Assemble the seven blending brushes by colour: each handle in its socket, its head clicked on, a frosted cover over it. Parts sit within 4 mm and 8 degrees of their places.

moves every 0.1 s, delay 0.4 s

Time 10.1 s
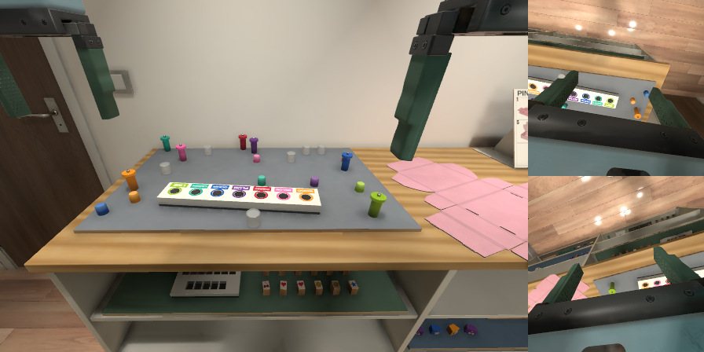C529 R543518290500600501400500507110e603500261 L437517318500600500400500508110e391498267 E505530

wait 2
L500501500500499500500
L500502500500497500500
L500503501500495500500
L500504501501493500500e497505502
L500506501501492499500e496507503
L499507502501490499500e495507502
L499507502501488499500e496506502
L500508502501486499500e496507503
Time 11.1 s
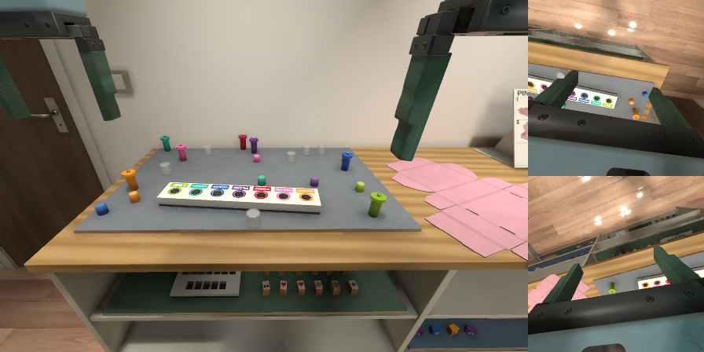C529 R543518290500600501400500507110e603500261 L437518318500600500400500503110e390499267 E505530

L500509502501484499500e495509503
L499510502501482499500e494510503
L499511502501481498500e493511502
L499510501502480498500e492511502
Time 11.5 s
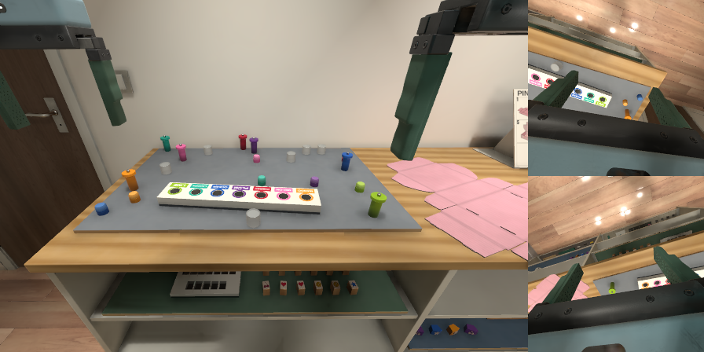C529 R543518290500600501400500507110e603500261 L437521318501600501401501489110e389501268 E505530

L498511501502478498500e492512502
L499511502502477497500e492512501
L499512502502476496500e491514501
L498512501502474496500e491514501
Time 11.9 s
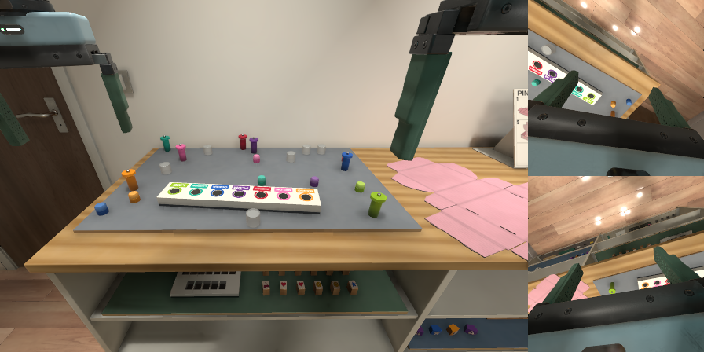C529 R543518290500600501400500507110e603500261 L436525319503600503407504464110e386505269 E505530

L497512501502473496500e491514500
L498511501503473495500e491515500
L498510501503472495500e491515499
L497510501502472494500e491514498
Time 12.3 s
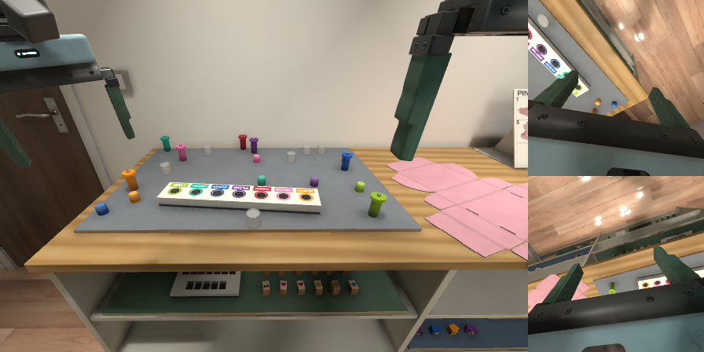C529 R543518290500600501400500507110e603500261 L436530320505600508425509434110e383511270 E505530

L496510501502472493500e491514498
L496510501502471493500e491513497
L496509500502471493500e491515497
L497508500503472492500e491514496
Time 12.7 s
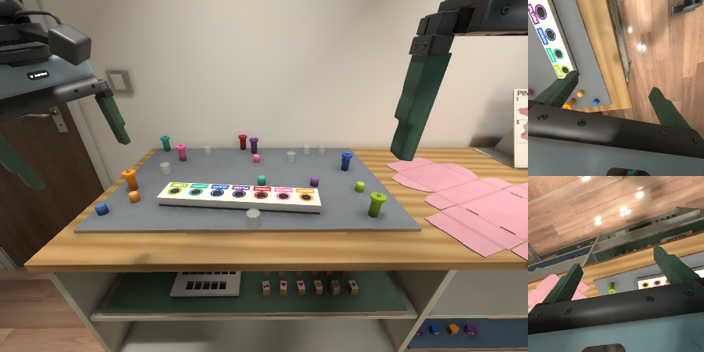C529 R543518290500600501400500507110e603500261 L435535320507599514458516410110e379517270 E505530

L496508500503472492500e491513495
L496507499502472492500e492511495
L496506499502473491500e492512495
L496505499502474491500e492513495
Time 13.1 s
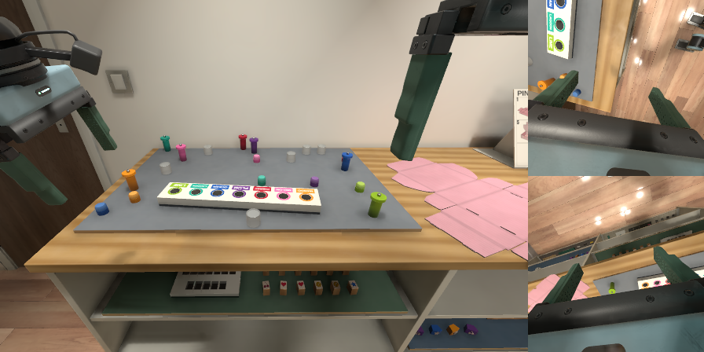C529 R543518290500600501400500507110e603500261 L433539320510597522507521403110e374525268 E505530

L495506499502476491500e493510494
L495505499502477491500e494508494
L495504499502478491500e494509494
L496504499502479492500e495508495
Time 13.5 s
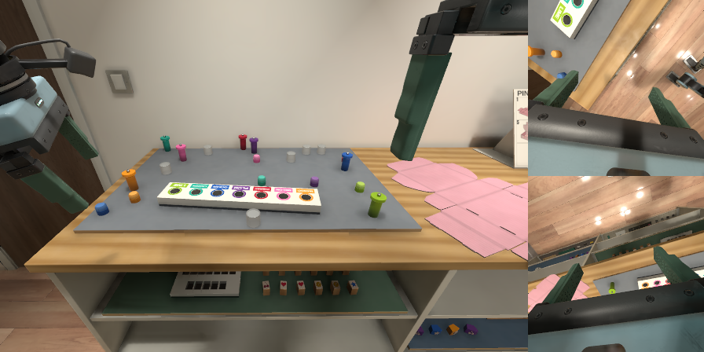C529 R543518290500600501400500507110e603500261 L432542320511595529544522413110e371529266 E505530

L496503499501481492500e495507495
L497502499501483492500e495507495
L497502499502484493500
L497502499502486494500
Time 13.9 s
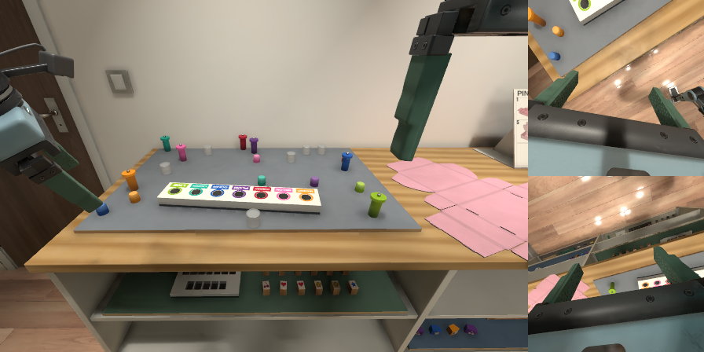C529 R543518290500600501400500507110e603500261 L430544320512593536574516434110e368533263 E505530

L497501499501488495500
L498501499501490495500
L498501499501492496500
L498501499501494497500e499506500
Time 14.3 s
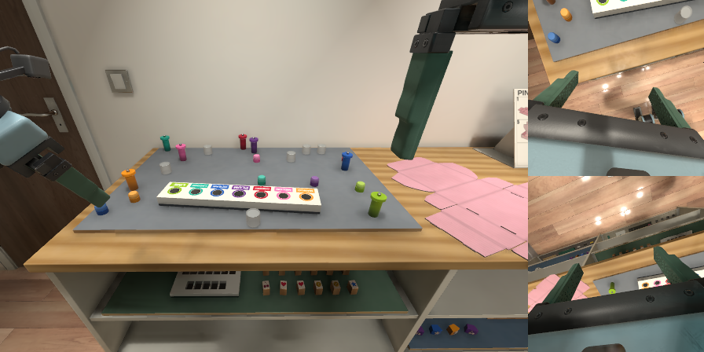C529 R543518290500600501400500507110e603500261 L428545319512590541590508457110e366536261 E505530

L499500500500497498500
L500500500500499499500
hold
hold
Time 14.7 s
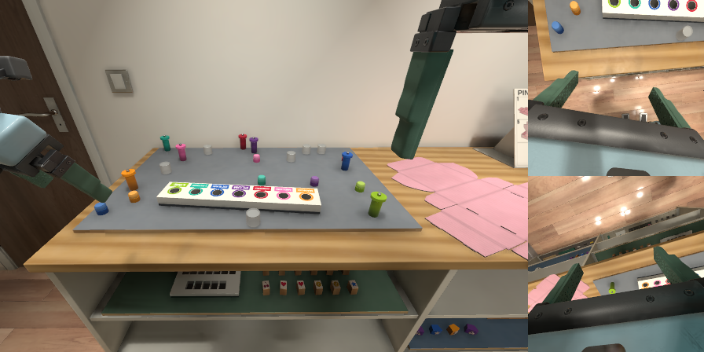C529 R543518290500600501400500507110e603500261 L427546319512589545596502472110e365536259 E505530

hold
hold
R501501501500502500500
R502502502501505501500
